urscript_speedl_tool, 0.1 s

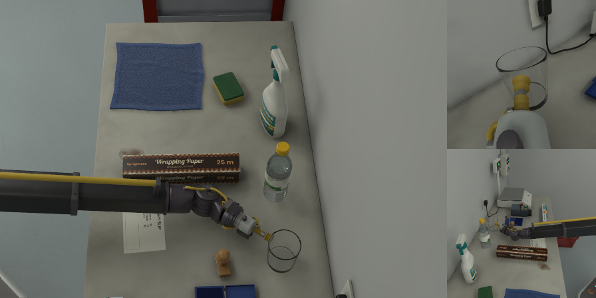R 153 1384 692, 83 0 -55, -55 0 -83, 0. Camera 1457, 2 82 57, 100 -3 0

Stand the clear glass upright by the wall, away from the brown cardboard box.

speedl(in_tool([-0.002, 0.004, -0.003, -0.01, 0.02, -0.02]), a=5)
rq_move(0)
